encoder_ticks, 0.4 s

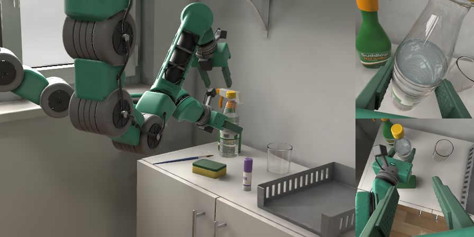R joints -6 1 45 91 129 131 123, 557 -187 303, 54 1 -84, 20 -97 11, 56. L joints -32 32 14 42 143 32 24, 720 -148 126, 86 -27 -44, -30 -95 0, 60. Torso joints 402. Base. Camera -908 -1090 666, 78 56 -26, 59 -81 2
1979,2056,2559,3088,3521,3543,3452,56,1686,2415,2204,2527,3680,2414,2320,60,402,0,0,2048

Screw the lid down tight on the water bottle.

2029,1946,2492,3283,3667,3340,3539,60,1687,2487,2128,2461,3620,2342,2426,51,402,0,0,2048
